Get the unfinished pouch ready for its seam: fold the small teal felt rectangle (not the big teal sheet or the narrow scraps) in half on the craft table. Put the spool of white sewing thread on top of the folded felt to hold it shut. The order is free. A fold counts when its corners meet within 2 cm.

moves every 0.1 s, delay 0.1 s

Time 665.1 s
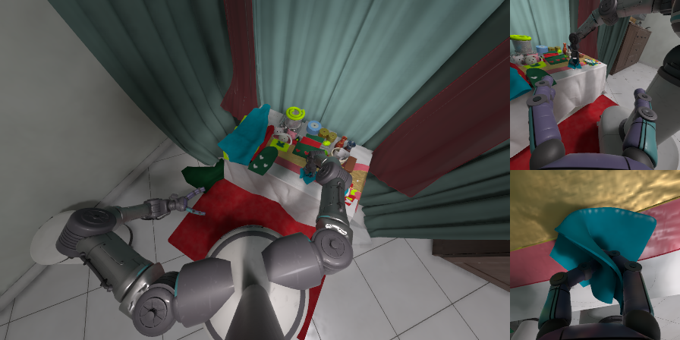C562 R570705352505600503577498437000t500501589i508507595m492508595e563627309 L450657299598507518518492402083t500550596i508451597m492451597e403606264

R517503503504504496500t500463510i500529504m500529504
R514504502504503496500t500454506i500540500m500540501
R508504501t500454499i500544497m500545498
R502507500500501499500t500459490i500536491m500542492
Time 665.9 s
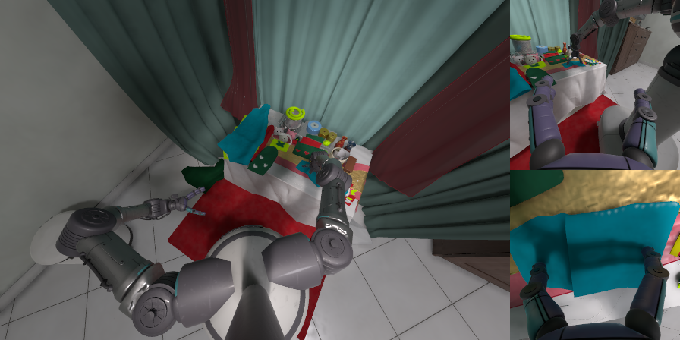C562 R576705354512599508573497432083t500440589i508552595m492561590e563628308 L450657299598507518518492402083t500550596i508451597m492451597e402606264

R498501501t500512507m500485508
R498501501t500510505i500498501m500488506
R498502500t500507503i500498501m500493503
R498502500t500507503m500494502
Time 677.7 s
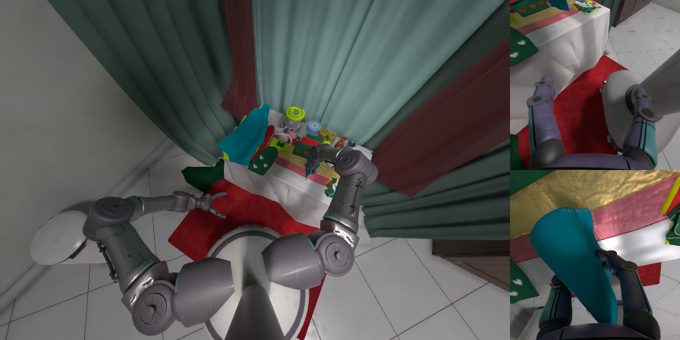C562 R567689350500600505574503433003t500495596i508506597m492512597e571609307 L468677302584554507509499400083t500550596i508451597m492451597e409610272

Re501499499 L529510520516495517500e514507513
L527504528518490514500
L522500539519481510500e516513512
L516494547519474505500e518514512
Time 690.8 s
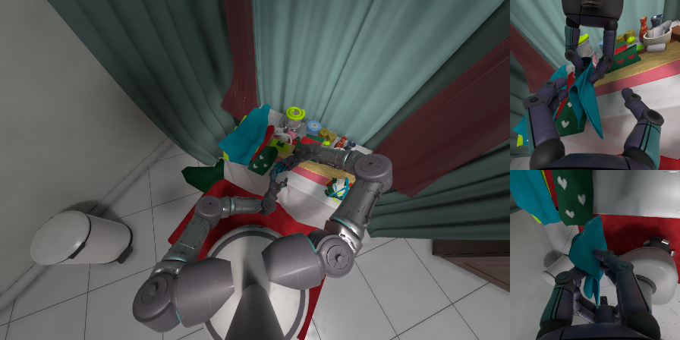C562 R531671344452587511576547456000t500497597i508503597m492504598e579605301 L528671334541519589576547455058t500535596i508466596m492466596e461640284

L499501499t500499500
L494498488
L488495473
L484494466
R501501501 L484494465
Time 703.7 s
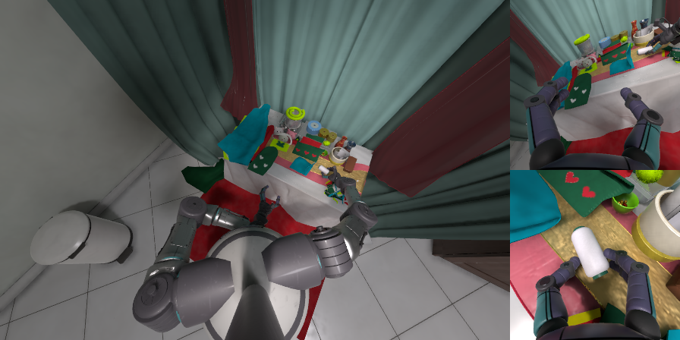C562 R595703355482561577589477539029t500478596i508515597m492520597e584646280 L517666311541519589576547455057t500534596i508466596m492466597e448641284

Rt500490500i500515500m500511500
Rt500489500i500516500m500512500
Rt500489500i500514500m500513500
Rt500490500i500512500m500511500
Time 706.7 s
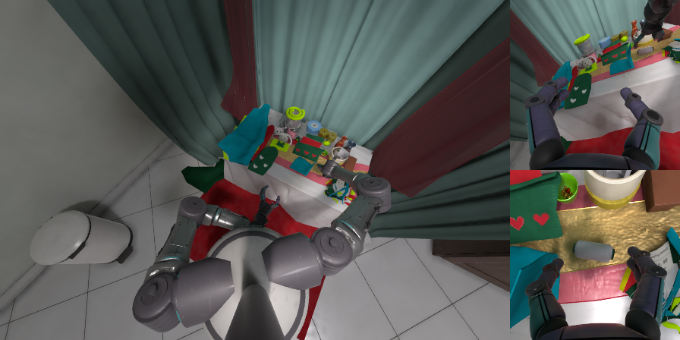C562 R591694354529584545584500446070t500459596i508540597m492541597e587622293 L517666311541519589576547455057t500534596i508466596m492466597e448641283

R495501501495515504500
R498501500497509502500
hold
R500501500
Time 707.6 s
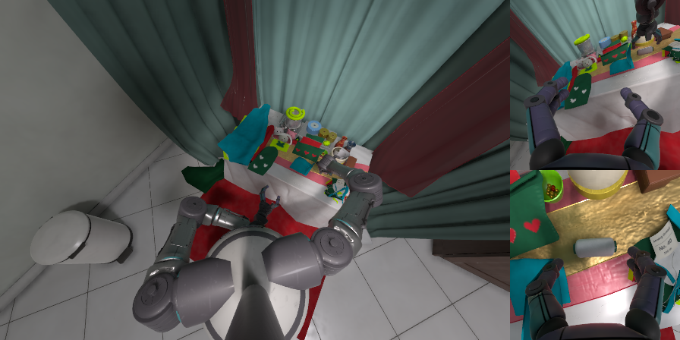C562 R590696355533588534573500431070t500459596i508540597m492541597e582624297 L517666311541519589576547455057t500534596i508466596m492466597e448641284

R504515505500501500500
R504512504
R503509503500501500500
R501505502
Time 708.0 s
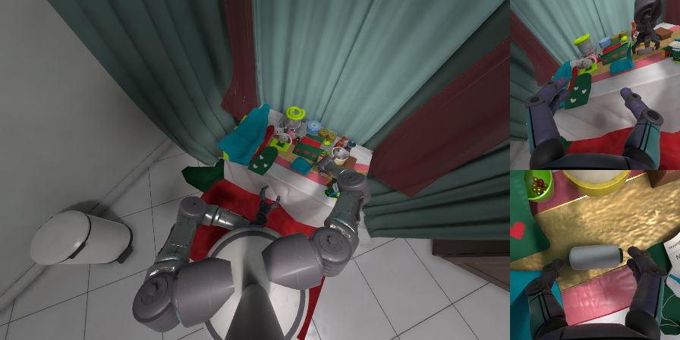C562 R592702357533588534572500430070t500459596i508540597m492541597e577629300 L517666311541519589576547455057t500534596i508466596m492466597e448641283

hold
R500501500
hold
Rt500502501i500498500m500499500
Rt500505501i500496500m500496500
Rt500505500i500496500
Ri500495500m500496500
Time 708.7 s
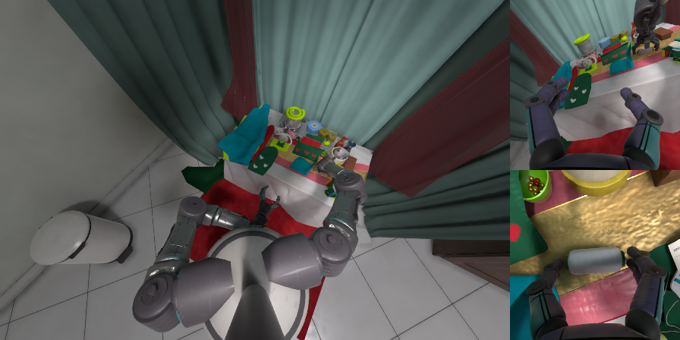C562 R592703357533588533571500430067t500461596i508538597m492539597e576630300 L517666311541519589576547455057t500534596i508466596m492466597e448641284

Ri500495500m500496500
Rt500501500i500495500m500496500
Rt500502500i500499500m500495500
Rt500498500i500501500m500495500
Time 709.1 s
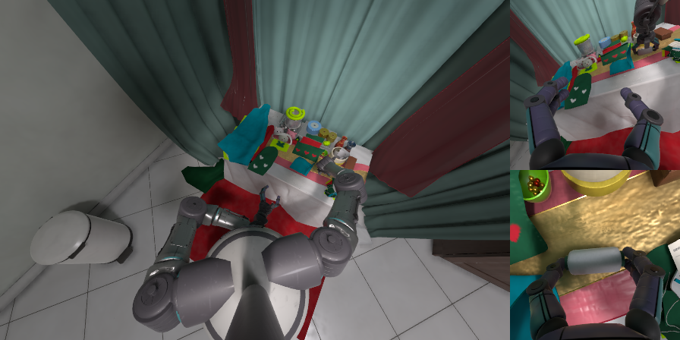C562 R592703357533588533571500430060t500464596i508534597m492535597e576630300 L517666311541519589576547455057t500534596i508466596m492466597e448641283

Rt500499500i500499500m500500499
Rt500509500i500493500m500494500
Rt500518500i500486500m500488500
Rt500523498i500483499m500483499
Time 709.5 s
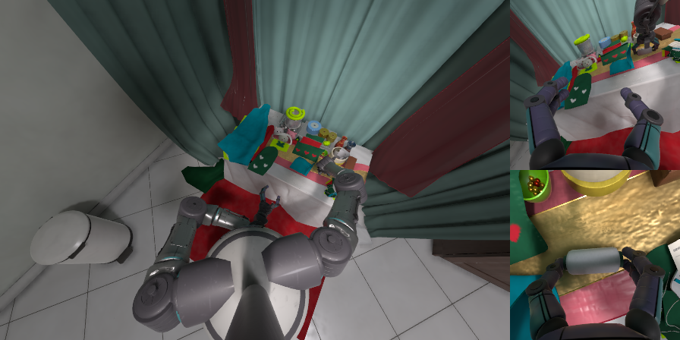C562 R592703357533588533571500430059t500463596i508533597m492533596e576630300 L517666311541519589576547455057t500534596i508466596m492466597e448641284

hold
Rt500523497i500482498m500482498
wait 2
R500494500500494500500
R500487499500488499500
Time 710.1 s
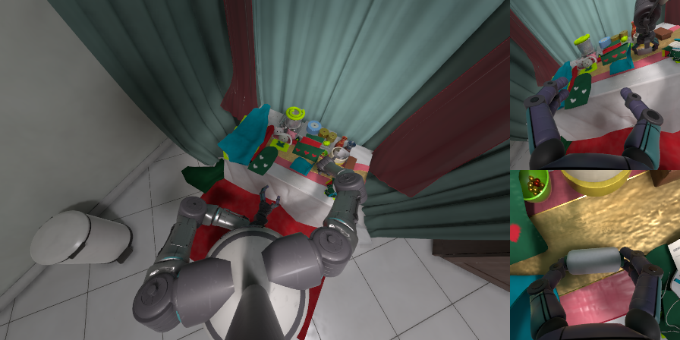C562 R592703357533588534572500431056t500465596i508532597m492532597e576630300 L517666311541519589576547455057t500534596i508466596m492466597e448641283

R499487499500485498500
R498489499500484498500
R498490498500483499500
R498491498500483499500
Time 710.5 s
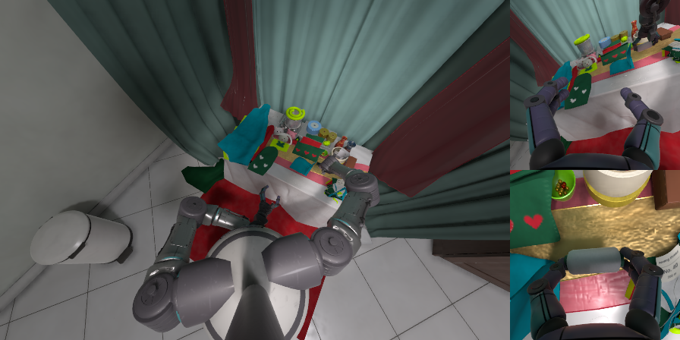C562 R591697357526588541586498449056t500465596i508532597m492532597e582625297 L517666311541519589576547455057t500534596i508466596m492466597e448641283

R497491498499483498500
R496491498499483498500
R495492497500484499500
R495493497500484499500
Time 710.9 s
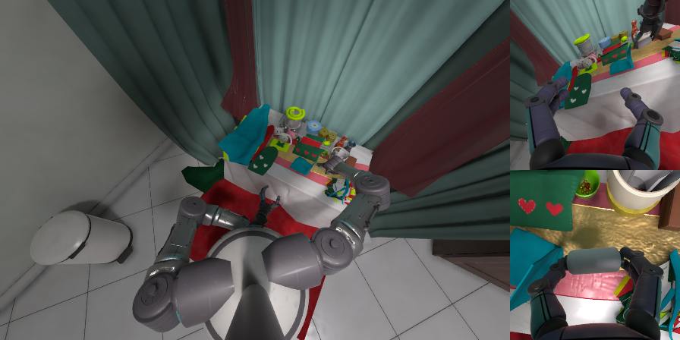C562 R590692356517587545596495473056t500465596i508532597m492532597e586621294 L517666311541519589576547455057t500534596i508466596m492466597e448641284

R494493497500483498500
R493493496500483498500
R493494496500483499500
R493495496499483499500
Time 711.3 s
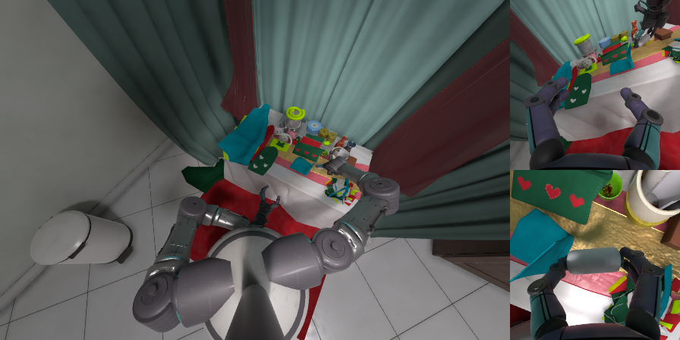C562 R587689355507587549600493498056t500465596i508532597m492532597e589619290 L517666311541519589576547455057t500534596i508466596m492466597e448641284

R492496495499483498500
R491496495500483498500
R492497496500484499500
R492498496500485499500
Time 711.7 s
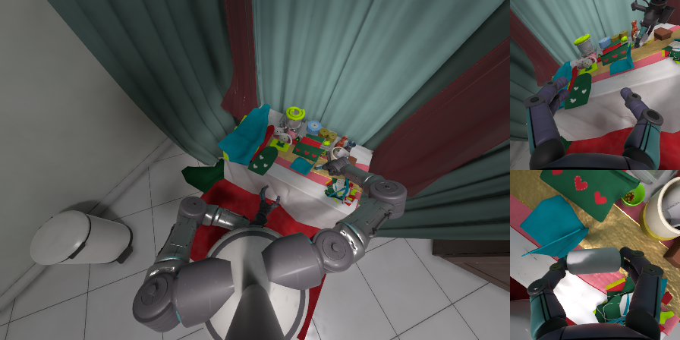C562 R583687353497587548597490524056t500465596i508532597m492532597e591617288 L517666311541519589576547455057t500534596i508466596m492466597e448641284

R495499497500490499500
R498500499
hold
hold
R494502504500499500500
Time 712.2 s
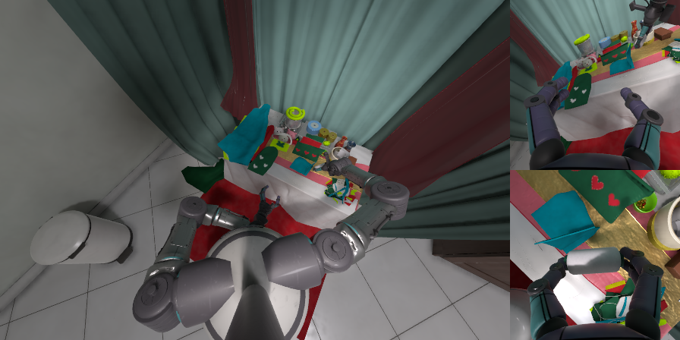C562 R581686352492588548593490535056t500465596i508532597m492532597e592617287 L517666311541519589576547455057t500534596i508466596m492466597e448641283

R488502509500498500500
R485502512
R484501513
R483503513
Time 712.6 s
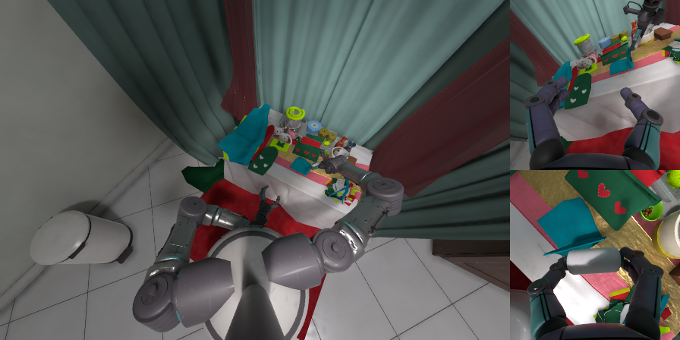C562 R577686355491588547592490537056t500465596i508532597m492532597e589617290 L517666311541519589576547455057t500534596i508466596m492466597e448641283

R484506513
R485509512
R485510512e487510511
R486511511e486511512
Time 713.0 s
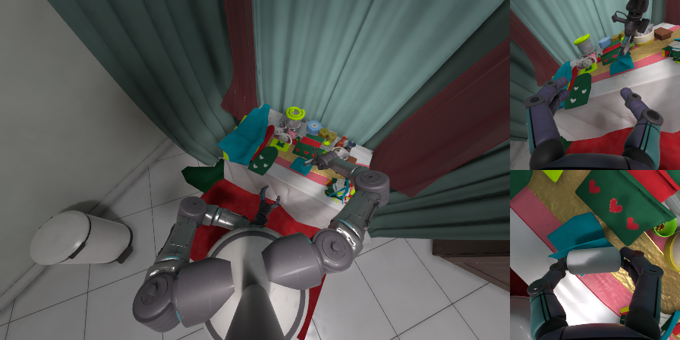C562 R570689361491588547592490537056t500465596i508532597m492532597e584619297 L517666311541519589576547455057t500534596i508466596m492466597e448641283

R488514509
R490516508
R492516507
R495515505
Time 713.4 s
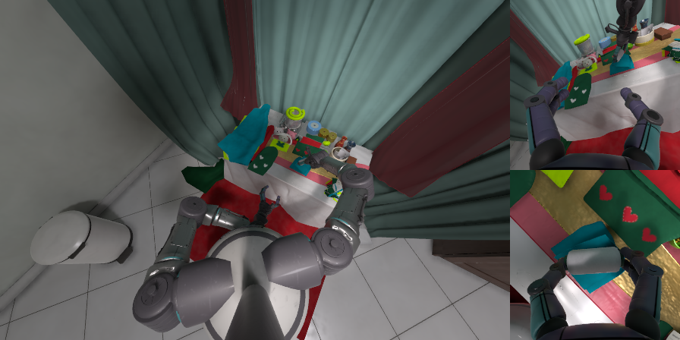C562 R564694365491588547592490537056t500465596i508532597m492532597e577624301 L517666311541519589576547455057t500534596i508466596m492466597e448641283

R496515503
R497513502
R499510502
R500506501
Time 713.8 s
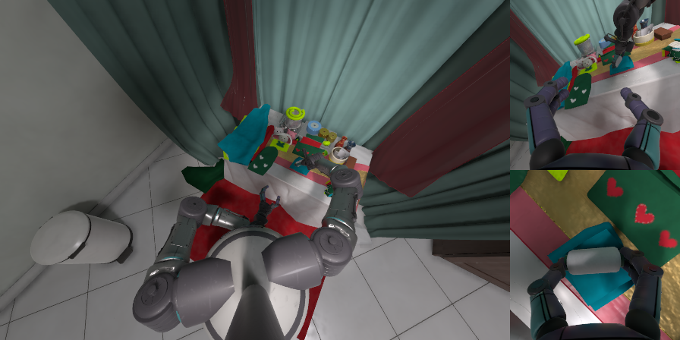C562 R562700367491588547592490537056t500465596i508532597m492532597e572629303 L517666311541519589576547455057t500534596i508466596m492466597e448641283

hold
hold
R498500500
R496500500
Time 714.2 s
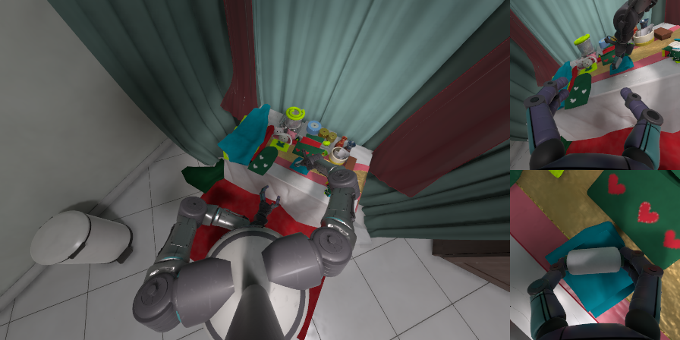C562 R562701367491588547592489537056t500465596i508532597m492532597e571630303 L517666311541519589576547455057t500534596i508466596m492466597e448641283

hold
hold
hold
Rt500512500i500491500m500491500
R500500500t500500499i500500501m500500501
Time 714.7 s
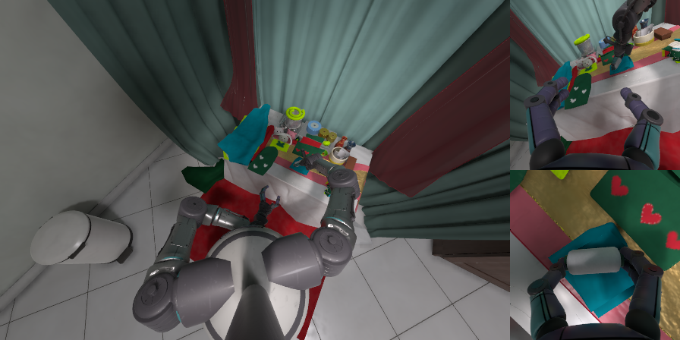C562 R561701367491588547592489537056t500465596i508532597m492532597e571630303 L517666311541519589576547455057t500534596i508466596m492466597e448641283

Rt500499500i500501500m500501500
R500500500
R501496498t500500501i500501500m500501500
R501491495t500499500i500501500m500501500
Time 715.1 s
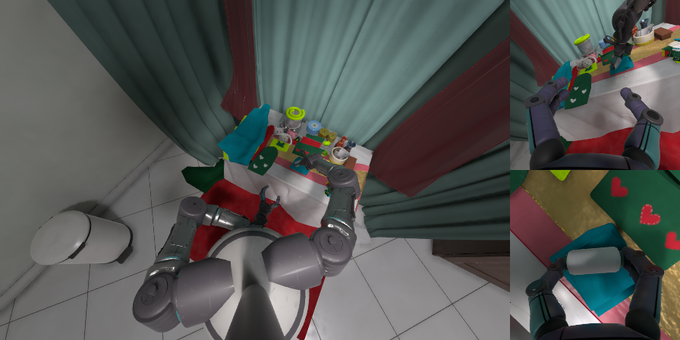C562 R561701367491588547592489537060t500463596i508534597m492534597e571629303 L517666311541519589576547455057t500534596i508466596m492466597e448641283

R501480493t500495500i500504500m500504500
R502470493t500493500i500508500m500507500
R502466493i500508500m500508500
R501466493
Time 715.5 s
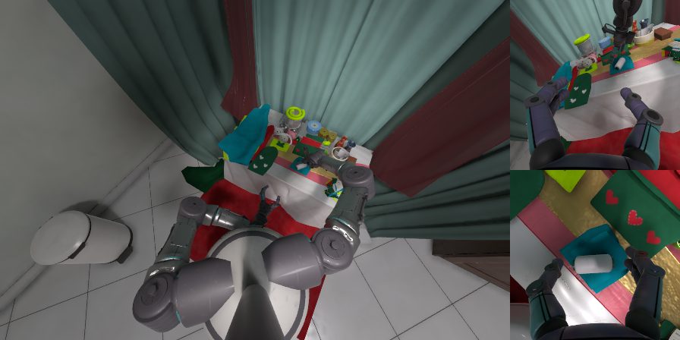C562 R562690364491588548592489537070t500458596i508539597m492539597e578622301 L517666311541519589576547455057t500534596i508466596m492466597e448641283

R501466493
R501469493
R500481496
R500494499
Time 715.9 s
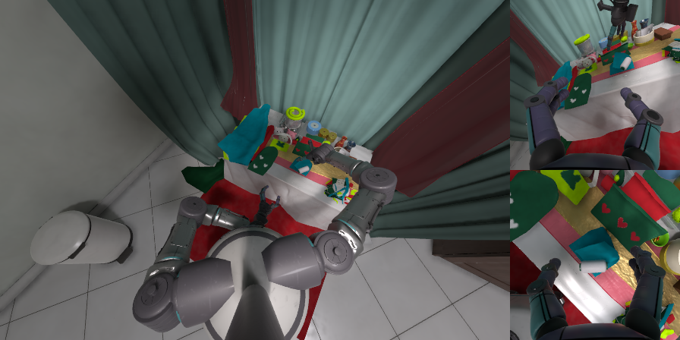C562 R562676361491588548593490537076t500456596i508543597m492543597e585614296 L517666311541519589576547455057t500534596i508466596m492466597e448641283

hold
hold
hold
hold
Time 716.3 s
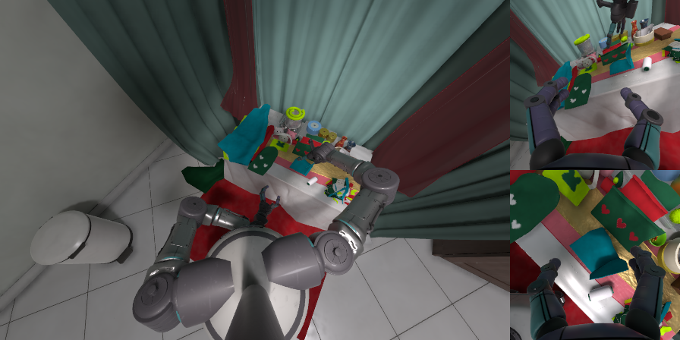C562 R562675361491588547592490537076t500456596i508543597m492543597e586613295 L517666311541519589576547455057t500534596i508466596m492466597e448641283

hold
hold
R507501495500508500500t500504500i500498500m500497500
R515502490500516501500t500508500i500494500m500494500
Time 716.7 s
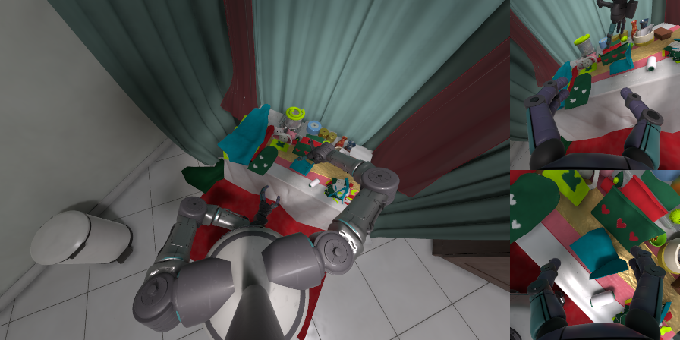C562 R563675361492588547593490535076t500456596i508543597m492543597e586613295 L517666311541519589576547455057t500534596i508466596m492466597e448641283

R518502488501519502500t500511500i500491500m500491500
R518502488501519502500t500510500i500490500m500489500
R518503488500519502500t500508500i500490500m500489500
R518504488500519502500t500505500i500491500m500491500
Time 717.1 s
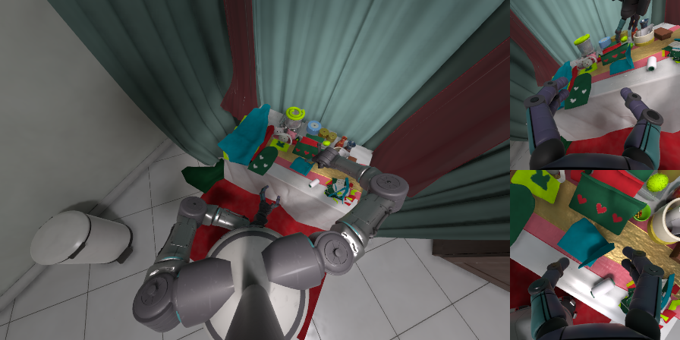C562 R571676356503587549599492508055t500467596i508533597m492533597e589613291 L517666311541519589576547455057t500534596i508466596m492466597e448641283

R517504488500518501500t500504500i500497500m500496500
R517505489500518501500t500505500i500496500m500497500
R517507489500519502500t500505500i500492499m500491499
R516509490501519502500t500497500i500499500m500499500
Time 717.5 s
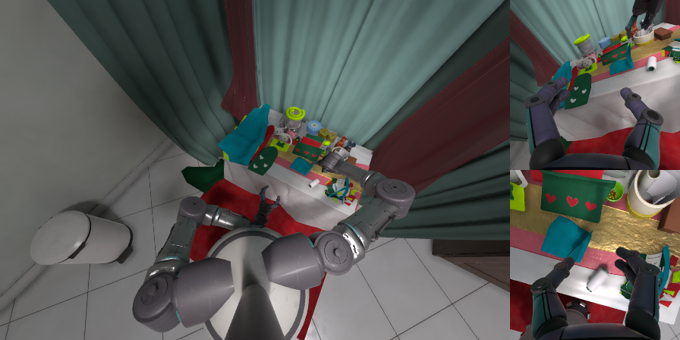C562 R579677351515587546598495479043t500472596i508527597m492526597e592614287 L517666311541519589576547455057t500534596i508466596m492466597e448641283

R515512491501519502500t500498500i500500499
R513515493500519502500t500503500i500499500m500501500
R508518496500518502500t500503500i500501500m500501500
R502521500500518501500
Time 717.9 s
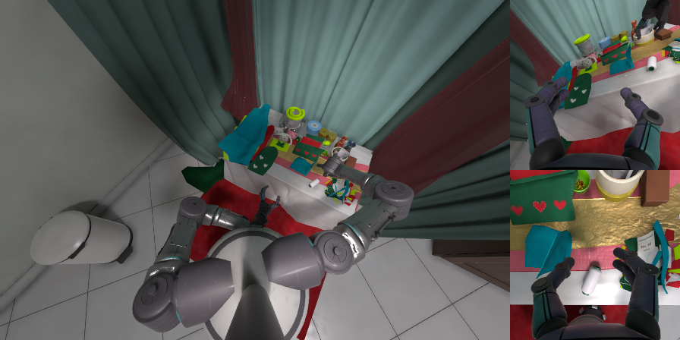C562 R585683347525588541588498452040t500473596i508524597m492524597e593615286 L517666311541519589576547455057t500534596i508466596m492466597e448641284

R497521504500519501500i500501500m500501500e486510518
R493519507501518502500
R489513509500511501500
R486507511
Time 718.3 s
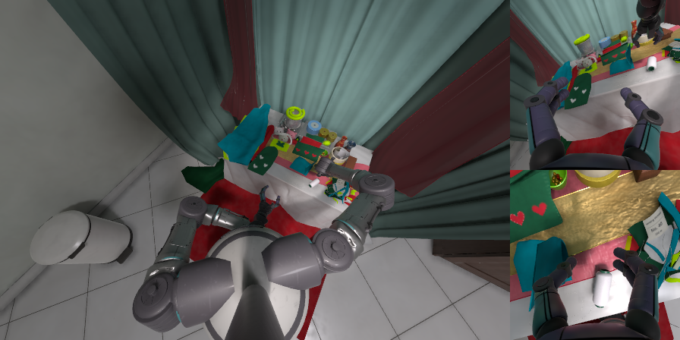C562 R583691349533588534572500431040t500474596i508525597m492525597e587618293 L517666311541519589576547455057t500534596i508466596m492466597e448641284

R483503513500500500500
R481501515
R481502516
R481506515
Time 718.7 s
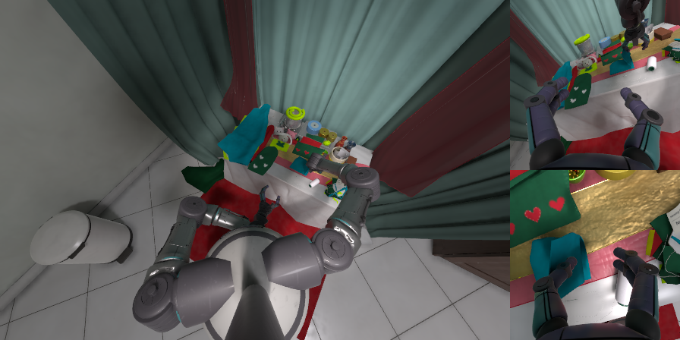C562 R576692355533588534571500430040t500474596i508525597m492525597e580620300 L517666311541519589576547455057t500534596i508466596m492466597e448641284

R482510514
R485514513
R487517511
R489518508
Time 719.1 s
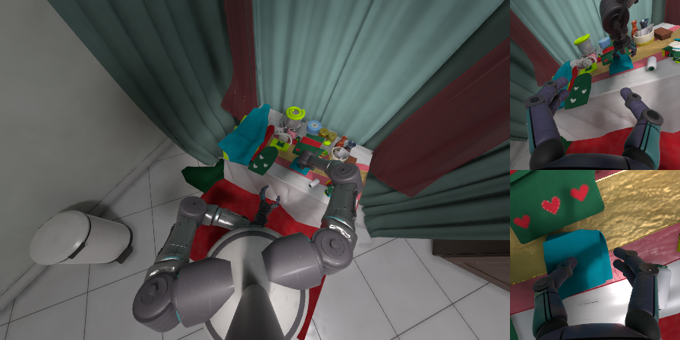C562 R568696361533588534571500430040t500474596i508525597m492525597e571624305 L517666311541519589576547455057t500534596i508466596m492466597e448641284

R492516506
R495515504
R498512502
R500509501
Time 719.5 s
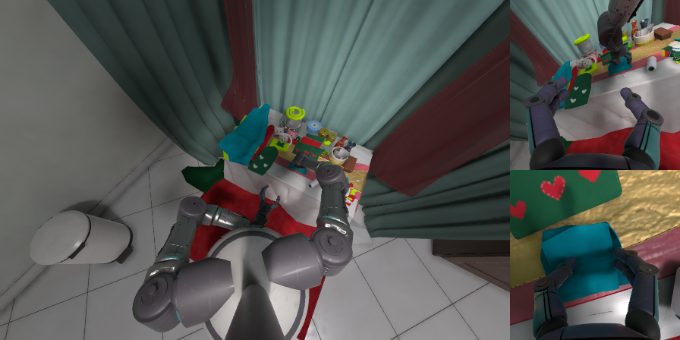C562 R565703364533588534572500430040t500474596i508525597m492525597e563630307 L517666311541519589576547455057t500534596i508466596m492466597e448641284

R500505500
hold
L500501500
hold
R500503500500500500500
R500501500497499494500
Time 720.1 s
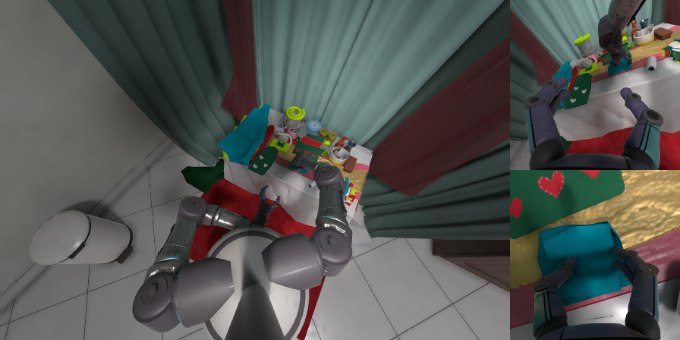C562 R565704364533588534572500430040t500474596i508525597m492526596e562632307 L517666311541518589576547455057t500534596i508466596m492466597e448641284

R499498500494497489500m500499501
R500496502494493490500
R502497502495489492500
R502498502495486493500
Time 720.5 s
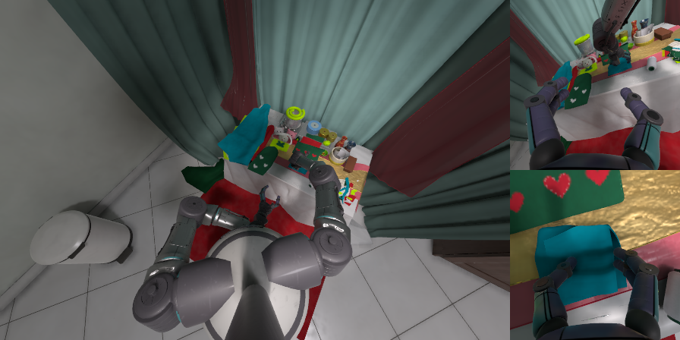C562 R565702364542585530576485436040t500474596i508525597m492525597e558632308 L517666310541519589576547455057t500534596i508466596m492466597e448641284

R501498503496485494500
R502499503497484495500
R502499503497483495500
R501500502498485496500
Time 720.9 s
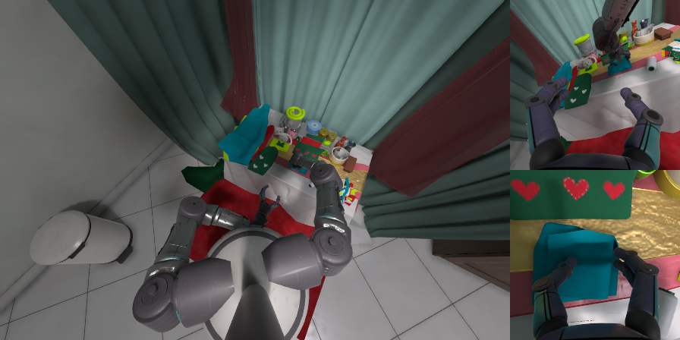C562 R566701365542584535587474457040t500474596i508525597m492525597e559631309 L517666310541519589576547455057t500534596i508466596m492466597e448641284

R501500502499488497500
R501500502500490498500
R501501502499490498500
R501501502499487497500
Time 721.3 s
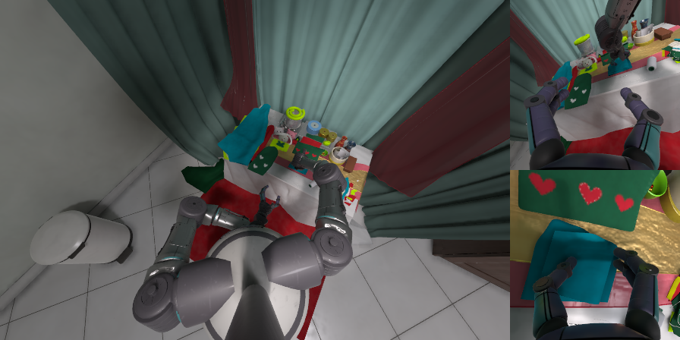C562 R567701366539582541592470474040t500474596i508525597m492525597e561630308 L517666310541519589576547455057t500534596i508466596m492466597e448641284

R501501503500484497500
R501501503500483500500
R501501503500484503500
R501504502500489506500
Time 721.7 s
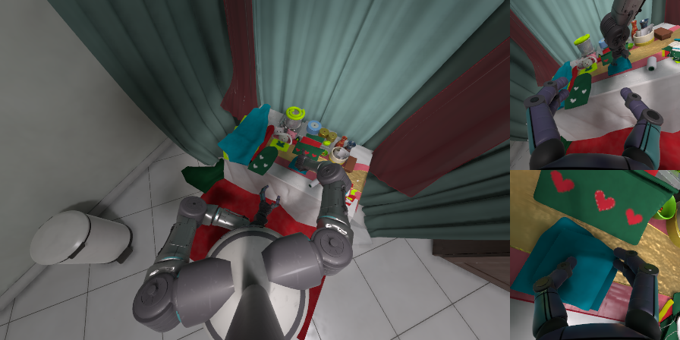C562 R567701368529582549595468497040t500474596i508525597m492525597e564628308 L517666310541519589576547455057t500534596i508466596m492466597e448641284

R502508501500494509500
R502508500500497512500
R502507500499499514500
R502507500499500513500
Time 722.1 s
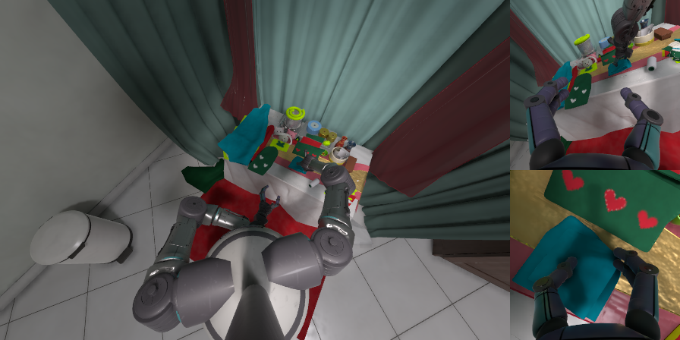C562 R567703368512585551598483505039t500475596i508525597m492525597e567629306 L517666311541518589576547455057t500534596i508466596m492466597e448641284

R501506500499500510500m500500499
R501505500499500506500t500498500
hold
hold
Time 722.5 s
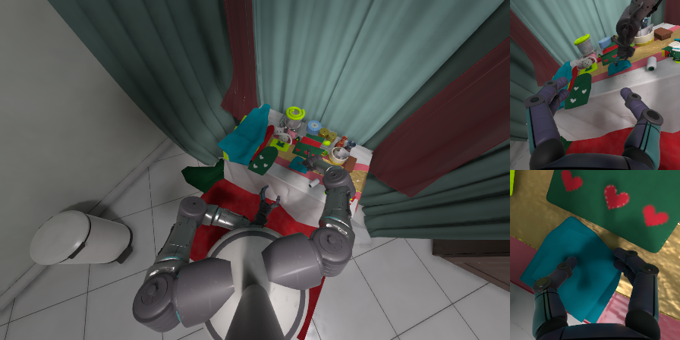C562 R568704369501586551600495505040t500474596i508525597m492525596e569632304 L517666311541518589576547455057t500534596i508466596m492466597e448641284

hold
R497502499500500495500t500501500m500500501
R495500498500500490500t500511498i500492499m500492500
R496499498500504491500t500521494i500484496m500484497
